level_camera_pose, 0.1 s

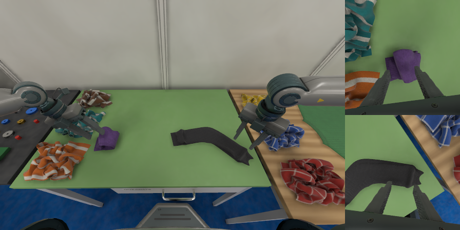R 299 467 273, 0 100 0, 71 0 -70, 56. L -357 498 328, 34 94 5, 93 -34 14, 63. Base. Head 0 48. Camera 1375, 0 75 67, 100 0 0
R575617318500600500571500430056 L411624332534594505593466514063 B500500500 E500500

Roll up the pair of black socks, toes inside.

L413620332517599502598483514070
